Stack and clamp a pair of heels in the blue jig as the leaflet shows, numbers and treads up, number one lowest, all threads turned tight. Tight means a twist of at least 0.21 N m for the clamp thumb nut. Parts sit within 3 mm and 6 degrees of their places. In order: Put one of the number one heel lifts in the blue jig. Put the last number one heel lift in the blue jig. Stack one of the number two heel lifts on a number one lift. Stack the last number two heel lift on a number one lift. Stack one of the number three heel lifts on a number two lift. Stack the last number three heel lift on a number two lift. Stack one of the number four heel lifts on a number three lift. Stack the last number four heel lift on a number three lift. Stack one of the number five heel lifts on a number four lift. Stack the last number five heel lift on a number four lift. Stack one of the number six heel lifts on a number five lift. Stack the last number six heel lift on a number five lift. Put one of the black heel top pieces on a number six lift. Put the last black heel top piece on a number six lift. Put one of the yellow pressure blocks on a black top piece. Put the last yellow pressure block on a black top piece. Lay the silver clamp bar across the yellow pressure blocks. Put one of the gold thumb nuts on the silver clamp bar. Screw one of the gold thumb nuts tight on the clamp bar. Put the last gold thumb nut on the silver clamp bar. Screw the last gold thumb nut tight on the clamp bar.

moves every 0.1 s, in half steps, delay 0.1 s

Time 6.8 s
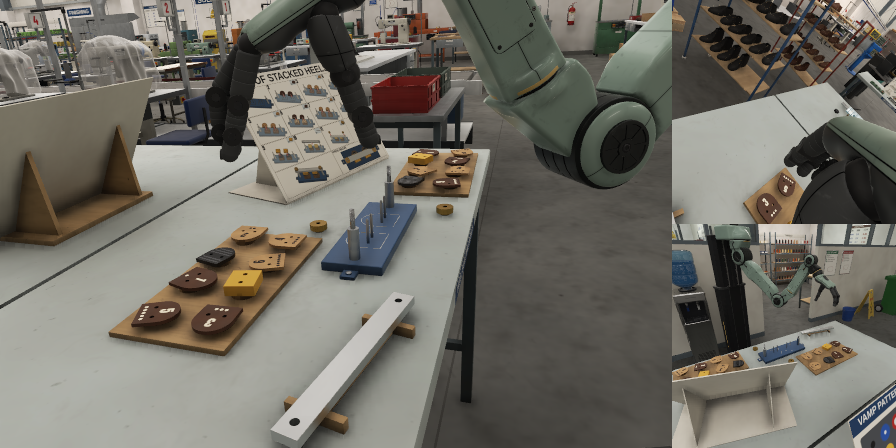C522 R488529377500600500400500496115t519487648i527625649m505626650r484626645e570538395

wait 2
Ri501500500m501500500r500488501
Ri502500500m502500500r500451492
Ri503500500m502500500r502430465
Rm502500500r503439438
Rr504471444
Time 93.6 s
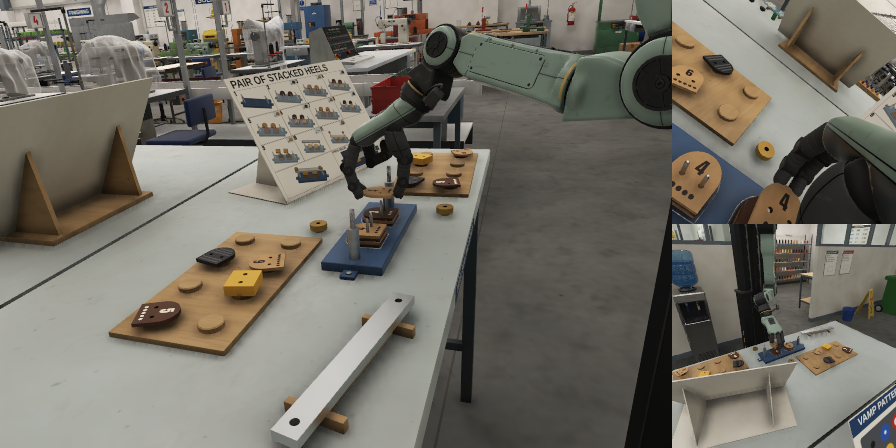C522 R514575471500600500406500533051t519521648i531591650m508592650r487552568e593523396

R500510500
R500512500
R500514500
R500518500
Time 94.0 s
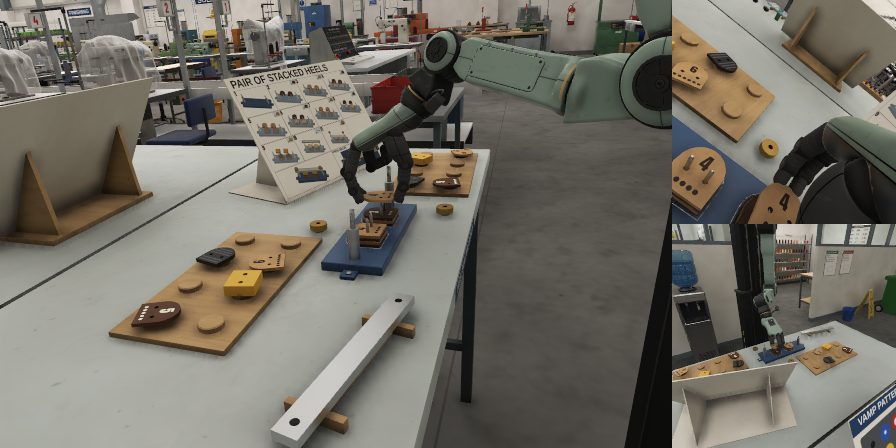C522 R514577471500600500405500532052t519521648i531591650m508592650r487552568e593523396

R500522500
R500522500
R500522500
R500516500
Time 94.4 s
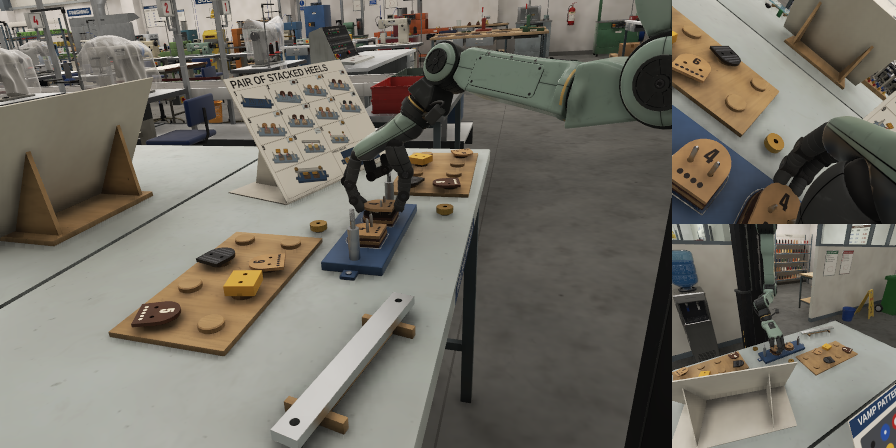C522 R514582471500600500405500532052t519521648i531591650m508592650r487552568e593523396

R500506500t501512499i500495500m500494499
Rt500504500i500498500m500498500
Rt500499500i500501500m500501500
hold
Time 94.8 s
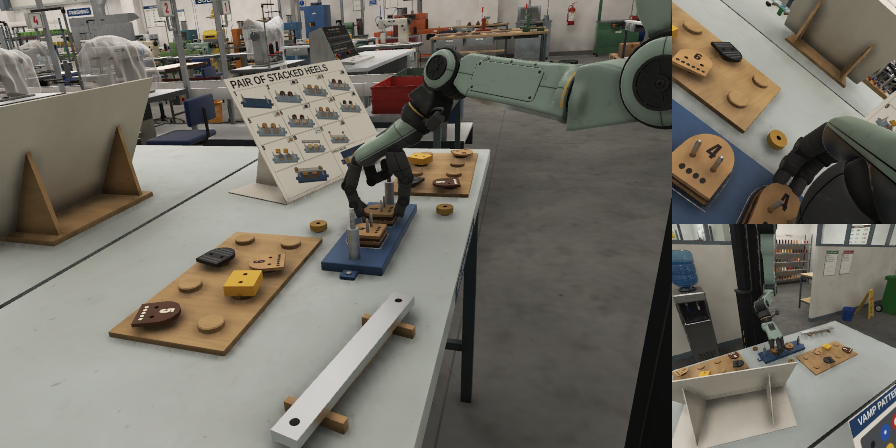C522 R514583471500600500405500532052t519520649i531591650m508592650r487552568e593523396

Ri500501500m500501500
Rt500499500i500501500m500501500
Rt500497500i500503500m500503500
Ri500504500m500504500
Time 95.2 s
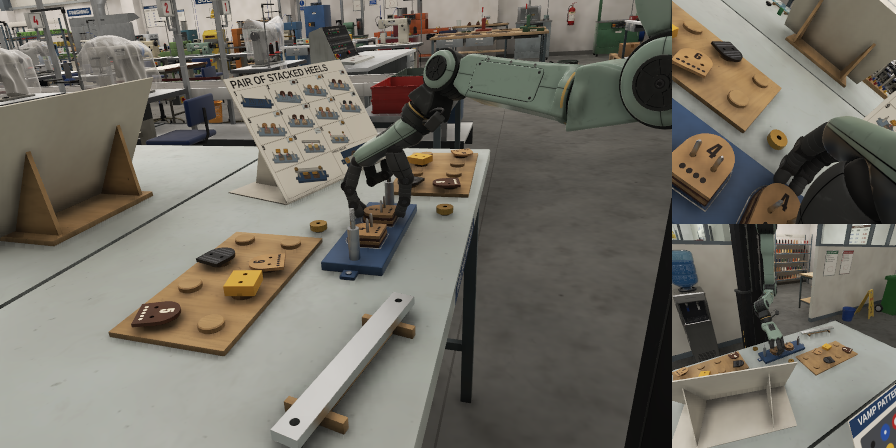C522 R514584471500600500405500532056t519519648i531593650m508594650r487552568e593523396

Ri500502500m500503500
Rm500501500r500498505
R500500500r500497508
Ri500501500r500497508
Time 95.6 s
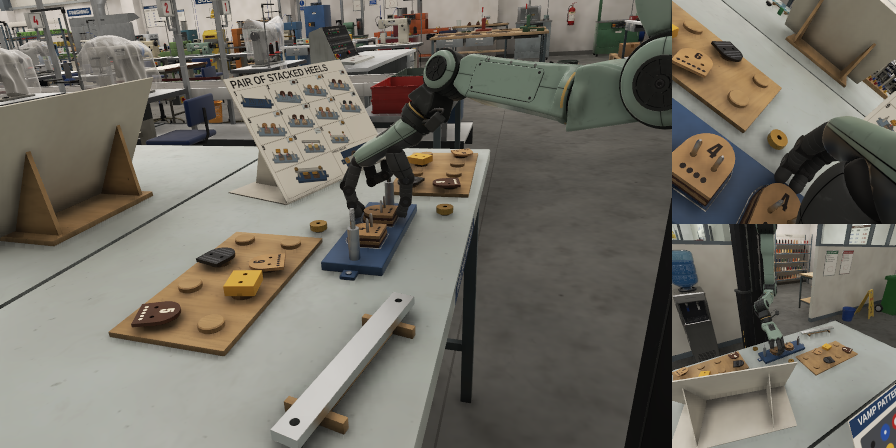C522 R514584471500600500405500532061t519516648i531596650m508597650r487552569e593523396

Rr500499506
Rr500499504
Rr500500503
R500496500500502500500i500499500m500499500
